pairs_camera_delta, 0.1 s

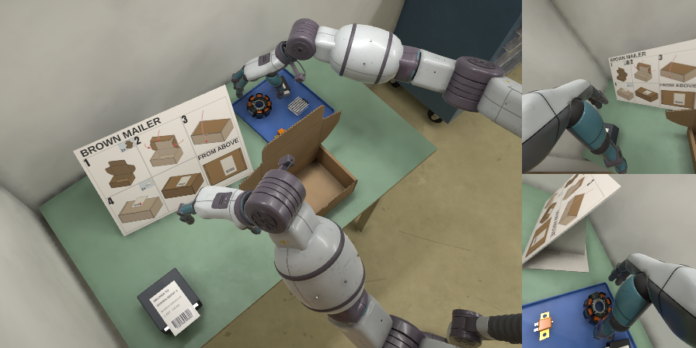R -4 -250 1404, 0 44 90, -100 -8 4, 102, tips 21 -3 153, 30 119 154, 6 119 154. L -81 100 982, 1 44 90, 97 23 -12, 119, tips 21 13 152, 30 -130 154, 6 -130 154. Base. Camera 1245, -1 -45 -90

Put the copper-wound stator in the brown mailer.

R: position x=-2 y=+10 z=+23 rotation rx=+0.0 ry=-0.1 rz=+0.0 grip=+1 thumb thumb_x=+0 thumb_y=+1 thumb_z=+0 index index_x=+0 index_y=+0 index_z=+1 middle middle_x=+0 middle_y=+0 middle_z=+0 | L: position x=+0 y=+0 z=+0 | base forward=+0 left=+0 turn_left=+0.0
